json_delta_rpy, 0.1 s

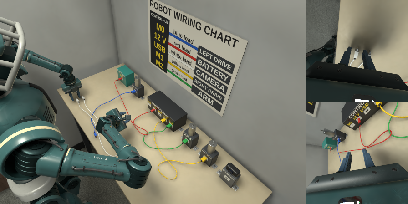R 454 -19 122, 70 40 -59, -1 -82 -57, 34. L 324 398 30, -1 1 -100, 100 4 -1, 34. Base. Camera 130 -699 954, 43 57 -70, 80 -60 0

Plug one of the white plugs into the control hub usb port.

{"left": {"position": {"x": 0.1, "y": -0.1, "z": -2.8}}}
